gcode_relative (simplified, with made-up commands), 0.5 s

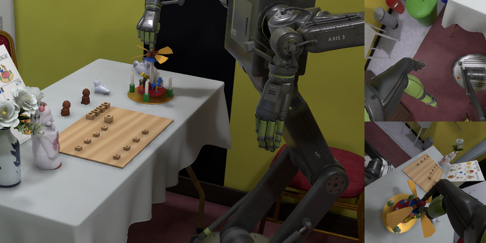R 262 -502 941, -2 -2 -100, 45 89 -2, 6, tips 15 28 124, 16 54 126, 6 45 63, -10 43 56, -22 42 51. L 140 429 1030, -46 -32 -83, -68 -47 56, 96, tips 15 12 123, 21 -106 124, 4 -106 125, -13 -107 122, -28 -104 102. Base. Camera 721 1685 1635, -24 -88 -41, -97 24 6

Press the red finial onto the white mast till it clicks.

T1 G91 G1 X-1.3 Y-3.8 Z-8.7 A0.0 B0.0 C0.0 S0.0
T2 G91 G1 X-0.4 Y0.4 Z-0.1
